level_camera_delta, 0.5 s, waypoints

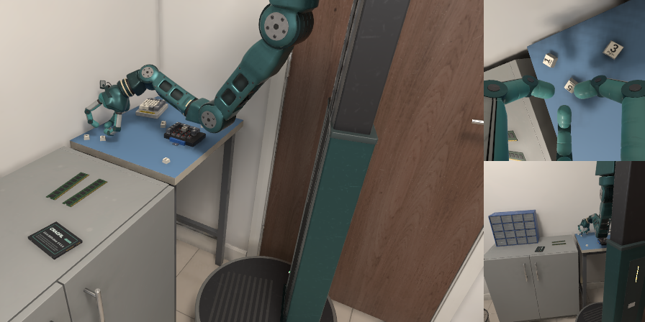R -408 595 1116, -41 90 -11, 87 43 24, 28, tips 0 -22 137, 19 11 137, -20 11 137. Base. Camera 632, 5 52 86, 100 -9 0

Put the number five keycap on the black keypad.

R487529495500500500501t500500500i500500500m500500500 B500500500
